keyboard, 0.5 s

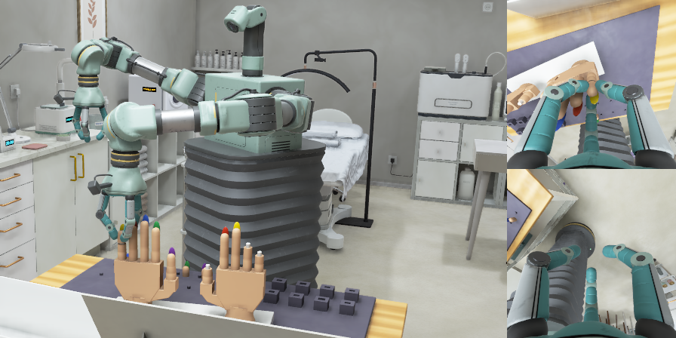R -481 347 1947, 0 100 0, -1 0 100, 39, tips 0 -28 146, 24 14 146, -24 14 147. L -266 450 1344, -4 100 -3, -100 -4 1, 13, tips 0 15 146, 11 -6 146, -13 -8 145. Base. Camera 653, 1 22 98, 100 -4 0

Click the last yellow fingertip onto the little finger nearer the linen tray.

L> f3 x3 thumb 0 -4 -4 index -5 2 -6 middle 5 3 -5
